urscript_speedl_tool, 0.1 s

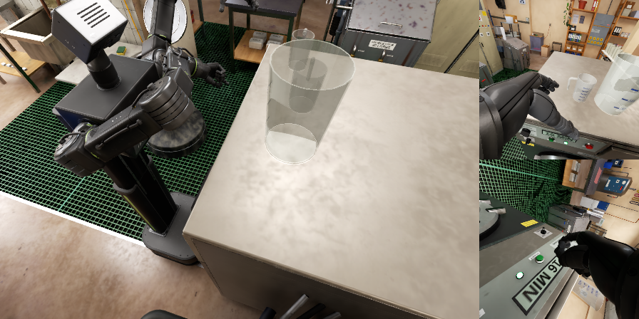R -56 595 730, 79 52 -32, 20 27 94, 0, tips 28 65 79, 24 92 102, 5 33 54, -8 31 50, -19 31 46. L -5 331 751, 14 66 -73, -98 1 -19, 81, tips 13 10 103, 18 -89 104, 3 -89 105, -11 -90 102, -24 -88 86. Camera 1927, -1 83 56, 100 1 0

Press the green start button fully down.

speedl(in_tool([-0.001, 0.000, -0.019, 0.04, 0.07, 0.02]), a=5) # right
rq_move(255) # right
set_thumb([0.000, 0.000, 0.000]) # right
set_index([0.000, 0.000, 0.000]) # right
set_middle([0.000, 0.000, 0.000]) # right
set_ring([0.000, 0.000, 0.000]) # right
set_little([0.000, 0.000, 0.000]) # right
speedl(in_tool([0.000, 0.000, 0.000, 0.00, 0.00, 0.00]), a=5) # left
rq_move(0) # left
set_thumb([0.000, 0.000, 0.000]) # left
set_index([0.000, 0.000, 0.000]) # left
set_middle([0.000, 0.000, 0.000]) # left
set_ring([0.000, 0.000, 0.000]) # left
set_little([0.000, 0.000, 0.000]) # left
